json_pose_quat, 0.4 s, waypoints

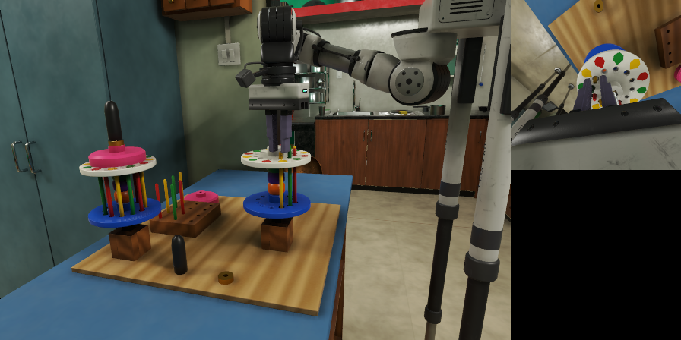R 514 230 1052, 0 0 -100, 96 -27 0, 17. Base. Camera 351 862 1172, 31 -92 -25, -95 -31 -4
{"arm": {"position": [0.514, 0.230, 1.052], "rotation": [0.001, -0.796, -0.605, -0.001], "gripper": 0.017}, "base": [0.000, 0.000, 0.000]}

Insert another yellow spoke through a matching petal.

{"arm": {"position": [0.571, 0.216, 1.077], "rotation": [0.001, -0.823, -0.568, -0.002], "gripper": 0.024}}
